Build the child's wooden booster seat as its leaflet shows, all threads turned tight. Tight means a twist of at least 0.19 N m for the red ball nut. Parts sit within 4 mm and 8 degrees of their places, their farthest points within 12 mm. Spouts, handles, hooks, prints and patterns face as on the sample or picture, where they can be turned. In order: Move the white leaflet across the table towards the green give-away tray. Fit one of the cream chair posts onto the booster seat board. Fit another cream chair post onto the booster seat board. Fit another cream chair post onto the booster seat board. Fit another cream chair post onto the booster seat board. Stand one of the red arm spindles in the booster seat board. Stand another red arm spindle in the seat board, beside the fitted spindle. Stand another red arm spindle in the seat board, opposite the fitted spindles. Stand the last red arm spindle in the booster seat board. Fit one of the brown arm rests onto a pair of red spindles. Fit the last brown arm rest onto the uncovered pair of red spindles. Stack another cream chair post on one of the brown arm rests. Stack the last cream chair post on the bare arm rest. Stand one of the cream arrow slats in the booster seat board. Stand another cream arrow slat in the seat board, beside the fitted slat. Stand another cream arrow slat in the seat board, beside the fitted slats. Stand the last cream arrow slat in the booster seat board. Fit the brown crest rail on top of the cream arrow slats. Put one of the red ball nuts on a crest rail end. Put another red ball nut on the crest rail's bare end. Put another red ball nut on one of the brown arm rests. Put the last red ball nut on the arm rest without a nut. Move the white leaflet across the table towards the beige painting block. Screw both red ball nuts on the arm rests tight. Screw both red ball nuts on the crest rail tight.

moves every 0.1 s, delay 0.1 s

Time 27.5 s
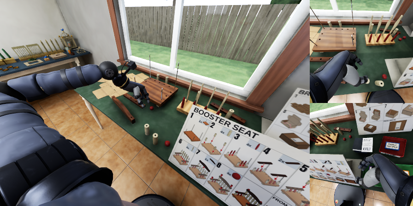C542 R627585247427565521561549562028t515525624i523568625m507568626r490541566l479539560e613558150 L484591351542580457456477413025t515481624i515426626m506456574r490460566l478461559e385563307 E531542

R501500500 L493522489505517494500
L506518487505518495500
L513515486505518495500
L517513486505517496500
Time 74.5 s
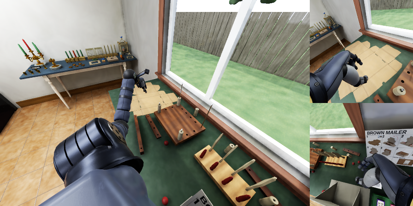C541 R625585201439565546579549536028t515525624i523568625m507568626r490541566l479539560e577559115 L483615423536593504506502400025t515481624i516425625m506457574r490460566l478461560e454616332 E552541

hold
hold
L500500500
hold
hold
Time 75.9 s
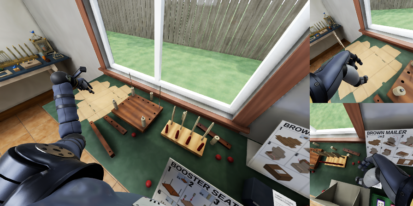C546 R621583273424565506548549573028t515525624i523568625m507568626r490541566l479539560e626557175 L382613386528593523559502419025t515481624i516425625m506457574r490460566l478461560e407614293 E519546

hold
hold
hold
hold
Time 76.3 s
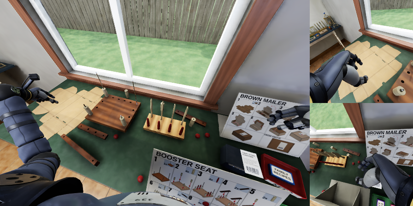C549 R608583298425565490531549582028t515525624i523568625m507568626r490541566l479539560e635556204 L351612357522593528575502434025t515481624i516425625m506457574r490460566l478461560e395613272 E507548

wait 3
Rt500497501i500504502m499498498
Rt500487502i499515503m499487489
Rt500474501i496527501m499478472
Rt500468498i495531497m500478461
Rt500474497i494523496m501491464
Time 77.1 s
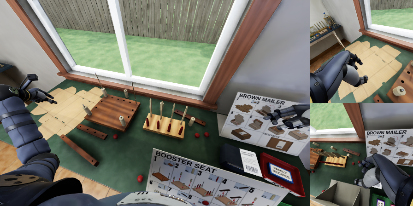C549 R608583299425565490531549582040t515513626i522583628m505554613r490541566l479539560e635556204 L351612357522593528575502434025t515481624i516425625m506457574r490460566l478461560e395613271 E507548

Ri495512497m501498481
Rm500499492
Rm500499495
R499500500t500506502i499498501
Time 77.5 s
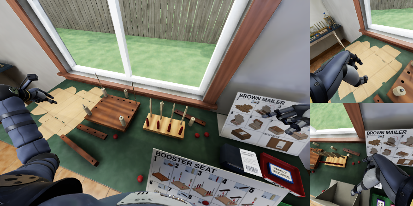C549 R608583299425565490531549582072t515488623i516605624m506544579r490541566l479539560e635556204 L351612357522593528575502434025t515481624i516425625m506457574r490460566l478461560e395613271 E507548

R493503503501499499500t500515501i499491501
R484507506502498498500t500516501i500488501
R472511510504497496500i500487501
R462515515506496494500t500510500i500488500
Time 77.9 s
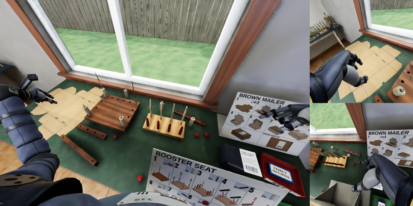C549 R603585301426567490530546583051t515503625i515594625m506543574r490541566l479539560e635555206 L351612357522593528575502434025t515481624i516425625m506457574r490460566l478461560e395613271 E507548

R457518518506495493500t500513500i500489500
R456519521506495493500t500514500i500490500
R459520526507495493500t501500500i500498500
R465521532508495493500t501503500i501495500m500500499r500500499l500500499
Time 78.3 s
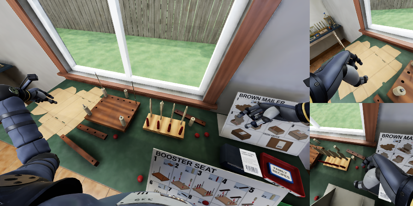C549 R585593310435575491528535589031t515516625i515581626m506543574r490541566l479539560e638553218 L351612357522593528575502434025t515481624i516425625m506457574r490460566l478461560e395613271 E507548

R473521538508495493500t500502500i500495500m500501500r500499500l501500500
R480521543508495493500t500503500m500501500
R486522546507495493500t499500500i500499500m500500501e496498550
R491522547507495493500t500505499i500494499m500500499r500500499l500501499e493499548
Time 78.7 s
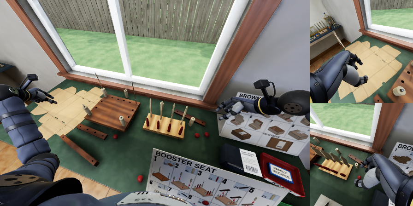C549 R575602324443582494523523594028t515517625i515576626m506544574r490540566l479539559e638553234 L351612357522593528575502434025t515481624i516425625m506457574r490460566l478461560e395613271 E507548

R495528542508495492500t500501500i500498500m500499500r500501500l500501500e492503541
R496537534508495492500t500505499i500494499m500500499r500501499e491509533
R498544522508496492500t500499500i500502500m500500501r500500501l500500501e492514524
R500550511508496492500e494515516
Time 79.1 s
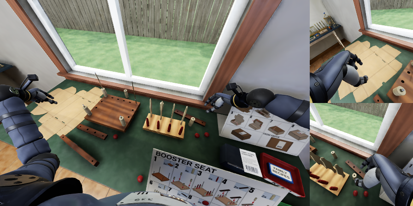C549 R572615342452588498517511598024t515519624i515573625m506543574r490540566l479540559e635554253 L351613357522593528575502434025t515481624i516425625m506457574r490460566l478461560e395613271 E507548

R501550504507496493500
R499547501506496494500
R497537500504498496500
R497524500
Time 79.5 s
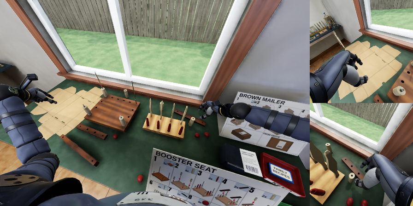C549 R571638345462592505510499600026t515519624i515575625m506544575r490540567l479539560e631564260 L351612357522593528575502434025t515481624i516425625m506457574r490460566l478461560e395613271 E507548

R497512500
hold
hold
hold
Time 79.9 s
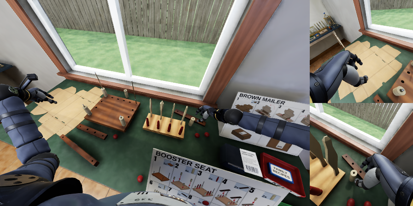C549 R570643346463593506510498599026t515519624i515575625m506544575r490540567l479539560e631566261 L351612357522593528575502434025t515481624i516425625m506457574r490460566l478461560e395613271 E507548

R498508501
R495517501
R492522501501499500500
R491523502
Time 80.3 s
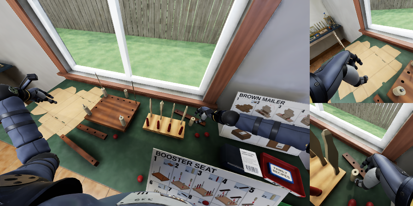C549 R568648346463593506510498599026t515519624i515575625m506544575r490540567l479539560e630569262 L351612357522593528575502434025t515481624i516425625m506457574r490460566l478461560e395613271 E507548

R492520501
R495516501
R497509501
R499503500
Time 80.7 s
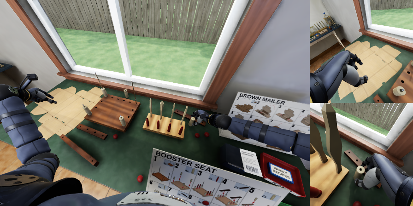C549 R565656347463593506509497600026t515519624i515575625m506544575r490540567l479539560e627575264 L351612357522593528575502434025t515481624i516425625m506457574r490460566l478461560e395613271 E507548

hold
Rt500504500i500497500
Rt500505500i500496500
Ri500496500
Rt500504500i500496500
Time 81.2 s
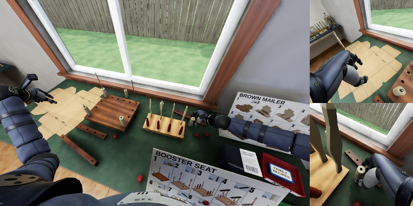C549 R565656347463593506509497600021t515522624i515572625m506544575r490540567l479539560e627576264 L351612357522593528575502434025t515481624i516425625m506457574r490460566l478461560e395613271 E507548

Rt500503500i500496500
Rt500503500i500496500
Rt500503500i500496500
Rt500503500i500496500
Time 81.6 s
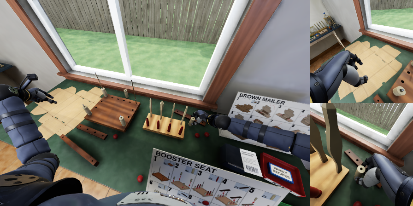C549 R565656347463593506509497600016t515525624i516568625m506544575r490540567l479539560e627576264 L351612357522593528575502434025t515481624i516425625m506457574r490460566l478461560e395613271 E507548

Rt500504500i500496500
Rt500502499i500497499r500500499
Rt501509498i501491498m500500497r500500497l500500498
Rt501515495i502485495
Rt501517495i502484495m500500497r500500497l501500497
Rt501518495i502483495m500500497r500500497
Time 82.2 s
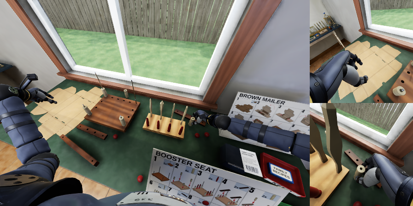C549 R565656347463593506509497600011t515528624i515565625m506544571r491540563l479539557e627576264 L351612357522593528575502434025t515481624i516425625m506457574r490460566l478461560e395613271 E507548

Rm500500497l501501497
Rm500500497r500500497
Rm500500497r500500497l500500498
R500498500m500500497l500500498
R500490500i503483494m500500497r499500497l500500498
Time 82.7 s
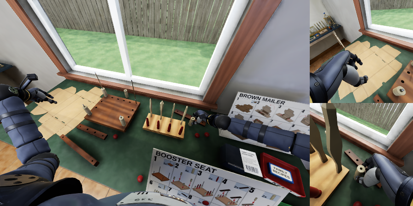C549 R565656347463593506509497600011t515529624i515565625m506544568r491540560l479540554e627576264 L351612357522593528575502434025t515481624i516425625m506457574r490460566l478461560e395613271 E507548

R500480500e504485500
R501467500m500500497r499501498l500501498
R500456500
R499451500500499500500
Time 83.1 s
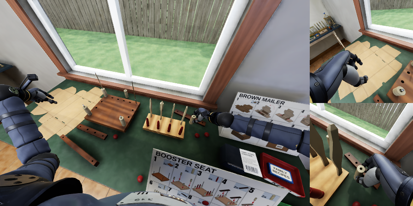C549 R565648347463593507509497600011t515528624i515564625m506544565r490540558l479540552e628571263 L351612357522593528575502434025t515481624i516425625m506457574r490460566l478461560e395613271 E507548

R498449501t502518494m500501499r500502499l500501499
R495449504500499500500t502519494i503482494
R489451508e499477507
R481457515500499500500r500501499
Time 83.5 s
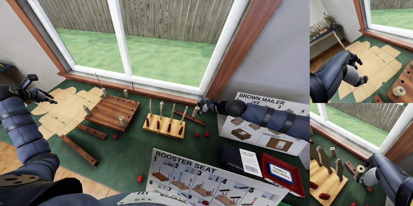C549 R564626348463593507508496600011t515529624i515564625m506545563r490542556l478542551e631561261 L351613357522593528575502434025t515481624i516425625m506457574r490460566l478461560e395613271 E507548

R473464522
R467472527500499500500
R463480530500499500500
R461483530500499500500
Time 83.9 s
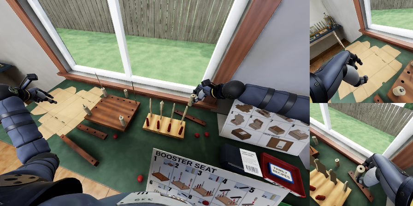C549 R553609356463593506507496600011t515529624i516564625m506545563r490543556l478542551e626553272 L351612357522593528575502434025t515481624i516425625m506457574r490460566l478461560e395613271 E507548

R461484530500499500500e469493537
R460484529e467490534
R459484526e466491531
R457484523501499500500e465495528
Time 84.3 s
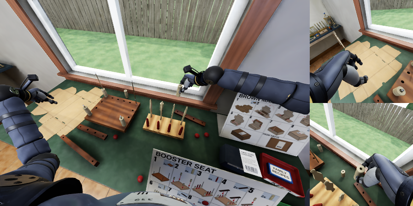C549 R535602370463593505505497600011t515529624i516564625m506545563r490543556l478542551e612551289 L351613357522593528575502434025t515481624i516425625m506457574r490460566l478461560e395613271 E507548

R455483521e464493525
R454484517e460491524
R453483514
R453484510500499500500
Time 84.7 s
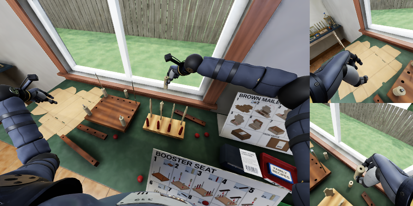C549 R513594380463593505504496600011t515529624i516564625m506545563r490543556l478542551e591546303 L351612357522593528575502434025t515481624i516425625m506457574r490460566l478461560e395613271 E507548

R452483508
R452484505e459491512
R451485503501499500500e457490510
R451485502e455492508
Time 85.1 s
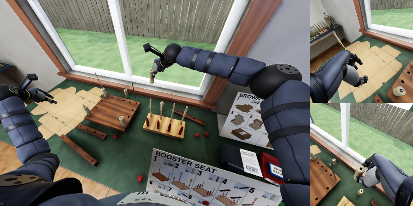C549 R494588383463593504503497600011t515529624i516564625m506545563r490543556l478542551e577544308 L351612357522593528575502434025t515481624i516425625m506457574r490460566l478461560e395613271 E507548

R451485502e454495505
R453487502e454496502
R459493501500499501500e459498500
R474503501
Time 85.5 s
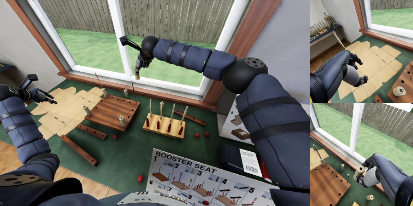C549 R471581384463593504502496600011t515529624i516564625m506545563r490543556l478542551e553541310 L351613357522593528575502434025t515481624i516425625m506457574r490460566l478461560e395613271 E507548

R489510501501500500500
R498509500
hold
hold
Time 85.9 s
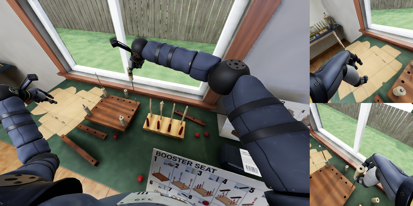C549 R465584384463593504501496600011t515529624i516564625m506545563r490543556l478542551e549543310 L351612357522593528575502434025t515481624i516425625m506457574r490460566l478461560e395613271 E507548

hold
hold
R502500501499500501500
R502502501
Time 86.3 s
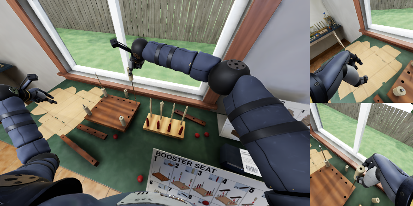C549 R465584384463593504501496600011t515529624i516564625m506545563r490543556l478542551e550543310 L351612357522593528575502434025t515481624i516425625m506457574r490460566l478461560e395613271 E507548

R501504500
R500505500
R500504500
hold
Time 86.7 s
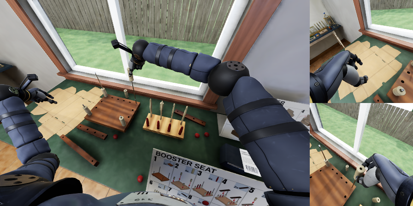C549 R466586385462592504501497600011t515529624i516564625m506545563r490543556l478542551e550544310 L351612357522593528575502434025t515481624i516425625m506457574r490460566l478461560e395613271 E507548

hold
hold
R500510500
R500520500
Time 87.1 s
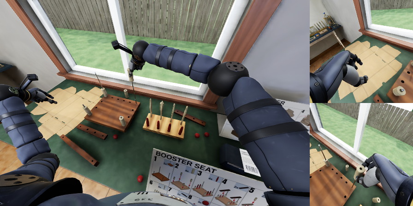C549 R466587385462592504501497600011t515529624i516564625m506545563r490543556l478542551e550545310 L351612357522593528575502434025t515481624i516425625m506457574r490460566l478461560e395613271 E507548

R500530499e502522501
R500535500e501526501
R500538500
R499537500
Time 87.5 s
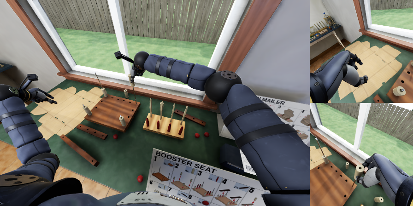C549 R466600385462592503501497600010t515529624i516564625m506545563r490543556l478542551e550555311 L351612357522593528575502434025t515481624i516425625m506457574r490460566l478461560e395613271 E507548

R499537500e498527497
R499538500e496529496
R499539500e494524496
R499538500
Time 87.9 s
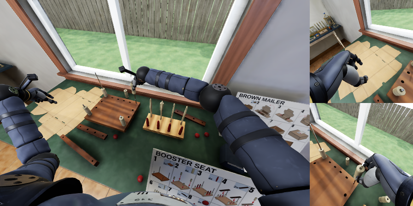C549 R466615385462592503501497600011t514529624i516564625m506545563r490543556l478542551e549564310 L351612357522593528575502434025t515481624i516425625m506457574r490460566l478461560e395613271 E507548

R499537500
R499537500e491527492
R499534500
R499528500
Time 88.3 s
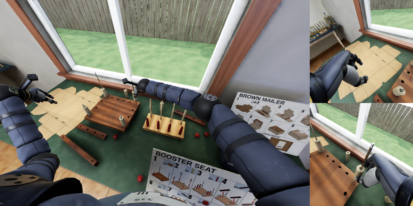C549 R466634385462592503501497600010t514529624i516564625m506545563r490543556l478542551e544577307 L351612357522593528575502434025t515481624i516425625m506457574r490460566l478461560e395613271 E507548

R499519500
R500513500t503514496i502487496
R500506500t501505499i500495499
Rt500499500i500501500
